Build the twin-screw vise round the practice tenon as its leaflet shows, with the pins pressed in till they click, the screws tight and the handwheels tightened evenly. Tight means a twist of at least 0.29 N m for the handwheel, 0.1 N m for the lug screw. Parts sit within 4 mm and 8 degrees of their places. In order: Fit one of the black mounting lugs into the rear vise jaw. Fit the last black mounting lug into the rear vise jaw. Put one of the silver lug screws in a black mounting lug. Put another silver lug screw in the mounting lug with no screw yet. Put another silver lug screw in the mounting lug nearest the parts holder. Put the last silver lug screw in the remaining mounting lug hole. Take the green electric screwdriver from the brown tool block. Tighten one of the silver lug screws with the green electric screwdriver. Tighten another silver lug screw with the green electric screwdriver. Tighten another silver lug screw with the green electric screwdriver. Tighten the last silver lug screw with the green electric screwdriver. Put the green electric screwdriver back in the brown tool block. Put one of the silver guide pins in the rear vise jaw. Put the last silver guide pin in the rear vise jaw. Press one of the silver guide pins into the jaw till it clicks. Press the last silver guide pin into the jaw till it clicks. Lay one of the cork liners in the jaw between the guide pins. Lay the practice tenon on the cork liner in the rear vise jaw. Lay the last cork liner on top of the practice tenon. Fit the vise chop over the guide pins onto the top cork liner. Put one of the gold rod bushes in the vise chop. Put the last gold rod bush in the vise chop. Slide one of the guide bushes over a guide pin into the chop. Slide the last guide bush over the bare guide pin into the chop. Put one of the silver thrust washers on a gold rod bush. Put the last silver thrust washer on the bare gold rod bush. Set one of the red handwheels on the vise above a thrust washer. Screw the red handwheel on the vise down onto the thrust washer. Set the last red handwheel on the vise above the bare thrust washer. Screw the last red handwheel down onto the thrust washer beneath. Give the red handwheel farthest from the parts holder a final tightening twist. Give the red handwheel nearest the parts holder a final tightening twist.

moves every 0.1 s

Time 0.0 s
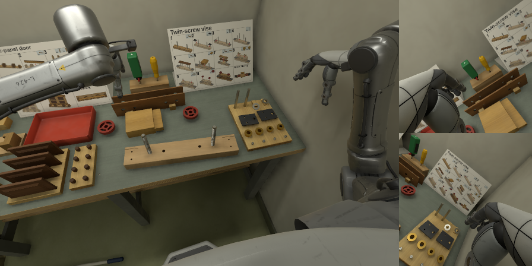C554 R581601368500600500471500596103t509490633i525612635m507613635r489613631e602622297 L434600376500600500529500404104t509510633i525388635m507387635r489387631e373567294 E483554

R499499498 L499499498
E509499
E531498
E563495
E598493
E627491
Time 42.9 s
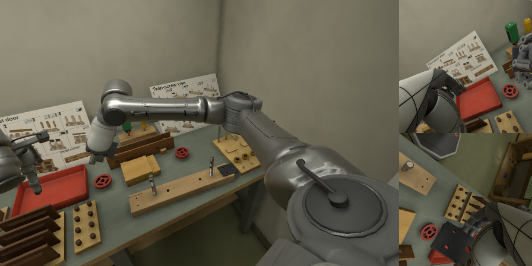C539 R411615374445568549488551415055t513515634i525586635m507586635r489546560e525574367 L385605339500600500563500422104t509510633i525388635m507387635r489387631e360571241 E461538

R508529485492490484500t501518498
R511527486491490484500t501518498
R512526486491490485500t501518497i500491499
R514524486491490485500t501519497
R515521485490491486500t501518497
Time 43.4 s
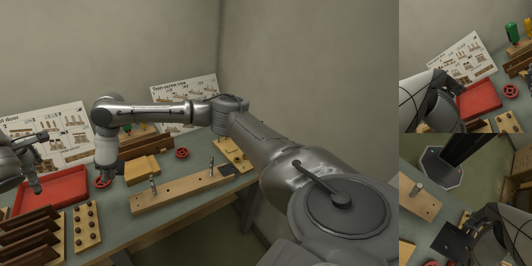C539 R417630366459587528517537409055t513515634i526586635m507586635r489546560e517575366 L385605339500600500563500422104t509510633i525388635m507387635r489387631e360571241 E461538

R516517486488491486500t501518498
R516515487486492487500t501518498
R515513488486492488500t501518498
R515514489487492489500t501519497
R513517490489493490500t501519497
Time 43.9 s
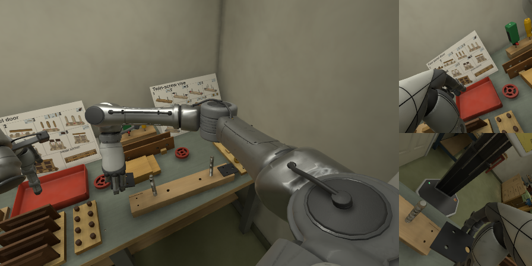C539 R425639359475597504535513407055t513515634i526586635m507586635r489546560e509578363 L385605339500600500563500422104t509510633i525388635m507387635r489387631e360571241 E461538

R511521491492496492500t501519497
R507525493495498495500t501518498
R505527496t501518498
R503523498t500518498
R502517499501500500500t501519497
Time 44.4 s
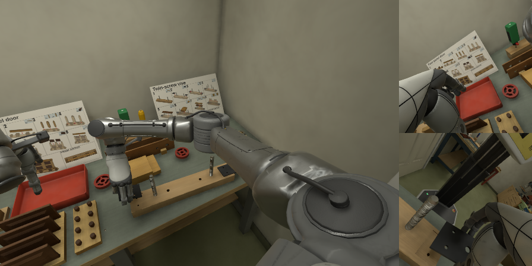C539 R429652356484598492541499409055t513515634i526586635m507586635r489546560e505585359 L385605339500600500563500422104t509510633i525388635m507387635r489387631e360571241 E461538

R501508499t500519497
Rt500519497
Rt500518497
Rt500518497
R501499499t500519498
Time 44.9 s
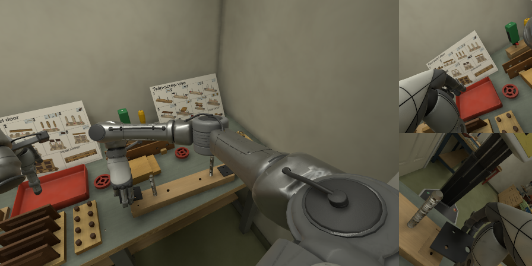C539 R429655356484598493541500409055t513515634i526586635m507586635r489546560e505586359 L385605339500600500563500422104t509510633i525388635m507387635r489387631e360571241 E461538

Rt500519498
Rt500519498
R502499499t500519497
Rt500519497
Rt500519497
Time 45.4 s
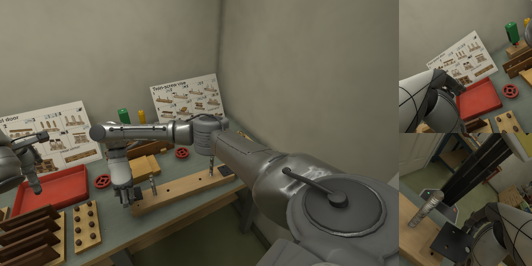C539 R430655356484598493541500409055t513515634i526586635m507586635r489546560e505587359 L385605339500600500563500422104t509510633i525388635m507387635r489387631e360571241 E461538

Rt500518497
Rt500518497
R500502499500500499500t500519497
R500508499501500498500t500519497m500492499
R499514499502500497500t500519497
R499517499502501496500t500518498
R499516499502501496500t500518497
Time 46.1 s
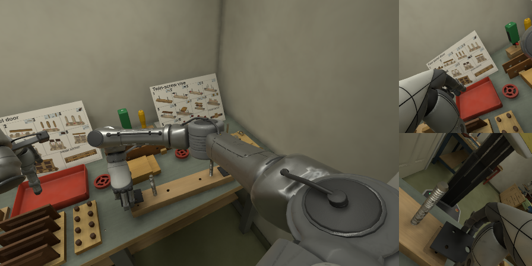C539 R429661356488599494540500409055t513515634i526586635m507586635r489546560e501589356 L385605339500600500563500422104t509510633i525388635m507387635r489387631e360571241 E461538

R500513499502501496500t500518497
R500509499t500518497
Rt500518497
R501499499501500500500t500518497
Rt500518497
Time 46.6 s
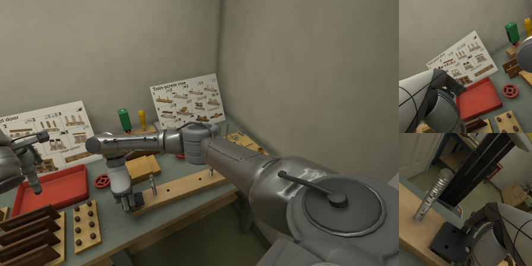C539 R429665356491600496540500408055t513515634i526586635m507586635r489546560e498590354 L385605339500600500563500422104t509510633i525388635m507387635r489387631e360571241 E461538

Rt500518498
Rt500518498
Rt500518498
Rt500518497
Rt500518497
R501498499t500518497
Rt500518497
Rt500518497
Rt500518498
R501500499t500518498
R501502499t500518498
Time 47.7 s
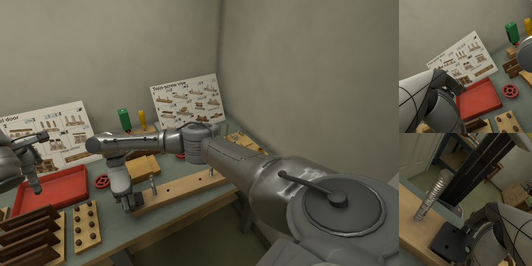C539 R429665357491600496540500408055t513515634i526586635m507586635r489546560e498590354 L385605339500600500563500422104t509510633i525388635m507387635r489387631e360571241 E461538

R501504499t500518497
R501503499499500501500t500518497
R502501499t500518497
R503500500t500518497
R503499500t500518498
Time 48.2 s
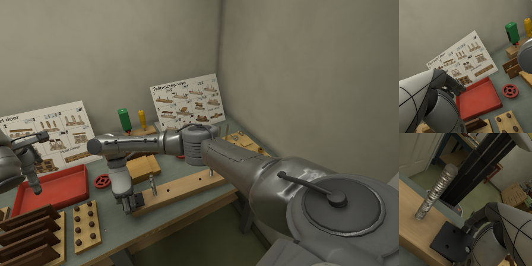C539 R429667357491599495540499408055t513515634i526586635m507586635r489546560e498591353 L385605339500600500563500422104t509510633i525388635m507387635r489387631e360571241 E461538

Rt500518498
Rt500518498
Rt500518497
Rt500514498i499493499m500493498
Rt500505500i500498500m500498500
Rt500499500i500501500m500501500
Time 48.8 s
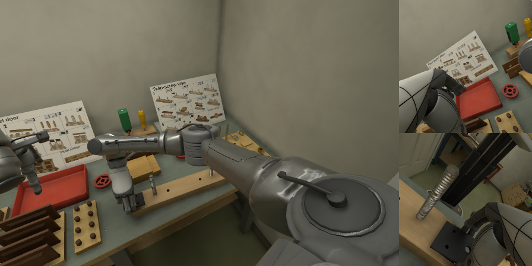C539 R429667357491599495540499408056t513514634i526586635m507587636r489546560e498591354 L385605339500600500563500422104t509510633i525388635m507387635r489387631e360571241 E461538

hold
Ri500501500m500501500
Rt500499500i500501500m500501500
Ri500502500m500502500r500498504
Rr500497507
